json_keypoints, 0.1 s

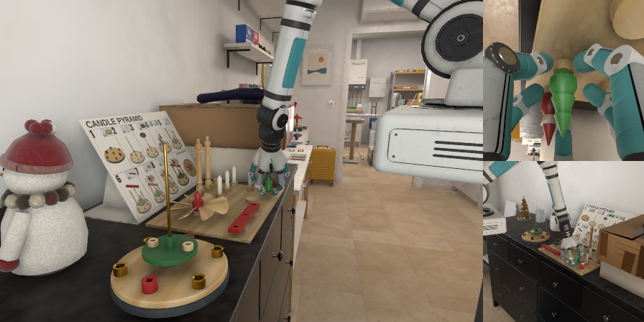R 515 -199 999, 19 -33 -92, 88 -35 31, 42, tips 0 -29 147, 27 -9 147, 17 23 146, -17 24 147, -28 -9 147. Base. Camera 113 638 1291, 50 -84 -22, -86 -52 0
{"arm": {"points": [492.5, -158.8, 1109.5, 487.7, -187.6, 989.0, 542.7, -209.7, 1008.2], "thumb": [0.0, -29.2, 146.5], "index": [27.4, -8.8, 146.6], "middle": [17.2, 23.3, 146.3], "ring": [-17.3, 23.6, 146.7], "little": [-27.7, -8.8, 146.5]}, "base": [0.0, 0.0, 0.000]}

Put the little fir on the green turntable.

{"arm": {"points": [492.7, -158.8, 1109.5, 491.7, -189.2, 990.4, 539.1, -208.2, 1006.9], "thumb": [0.0, -24.2, 146.5], "index": [22.5, -7.8, 146.6], "middle": [14.2, 20.3, 146.3], "ring": [-14.3, 19.6, 146.7], "little": [-22.7, -7.8, 146.5]}}
